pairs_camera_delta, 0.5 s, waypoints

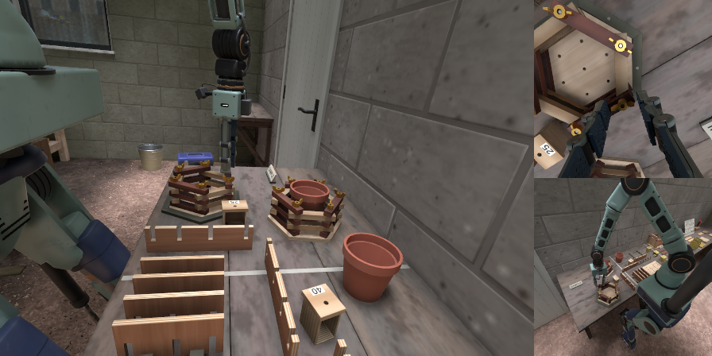R -102 -42 694, -8 92 38, 13 -37 92, 38. Base. Camera 334, 8 -92 -38

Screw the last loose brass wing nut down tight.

position x=+0 y=+0 z=+1 rotation rx=+4.5 ry=-50.7 rz=-21.0 grip=-31 | base forward=+0 left=+0 turn_left=+0.0
